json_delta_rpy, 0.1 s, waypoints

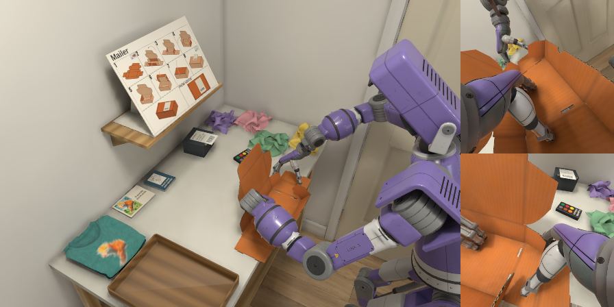R 519 -131 821, -23 39 -89, 97 0 -25, 96, tips 15 -13 123, 21 106 124, 4 106 125, -13 107 122. L 502 88 795, 1 -3 -100, -5 100 -3, 96, tips 16 11 122, 21 -106 124, 4 -106 125, -12 -107 122. Base. Camera 143 932 1875, 41 -65 -64, -85 -53 1

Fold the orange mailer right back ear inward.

{"right": {"position": {"x": -37.0, "y": 28.1, "z": 12.5}, "rotation": {"roll": -2.2, "pitch": 2.7, "yaw": -3.4}, "thumb": {"thumb_x": 0.0, "thumb_y": -0.1, "thumb_z": 0.0}, "index": {"index_x": -0.1, "index_y": -1.5, "index_z": -0.1}, "middle": {"middle_x": 0.0, "middle_y": -0.3, "middle_z": 0.8}, "ring": {"ring_x": 0.0, "ring_y": -0.1, "ring_z": 0.0}}, "left": {"position": {"x": -3.6, "y": 3.3, "z": -10.3}, "rotation": {"roll": 0.9, "pitch": 0.7, "yaw": 0.8}, "grip": 0.92, "thumb": {"thumb_x": 2.2, "thumb_y": -2.9, "thumb_z": 0.7}, "index": {"index_x": -0.1, "index_y": 0.0, "index_z": 0.3}, "middle": {"middle_x": 0.6, "middle_y": 8.2, "middle_z": 1.9}}, "base": {"forward": 0.6, "left": -0.7, "turn_left": 0.1}}
